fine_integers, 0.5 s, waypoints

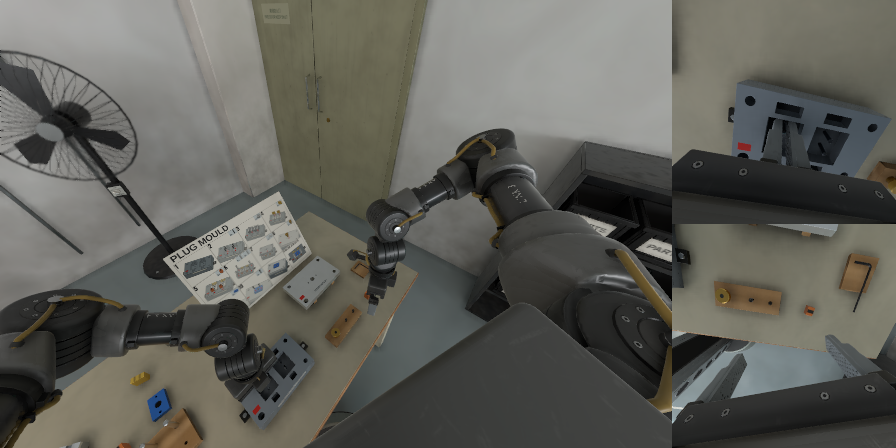R 381 -300 147, 0 1 -100, 72 -69 0, 110. L 344 76 46, 0 0 -100, 41 -91 0, 7. Base. Camera 124 -38 771, 65 -33 -69, -45 -89 0
38050,-30012,14707,-28842,-12314,-32,11000,34401,7605,4592,-30704,-6637,49,702,0,0,0

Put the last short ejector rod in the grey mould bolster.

38082,-29966,14704,-28847,-12533,17,11000,34362,7744,6439,-30718,-6636,-63,1447,-4,2,8
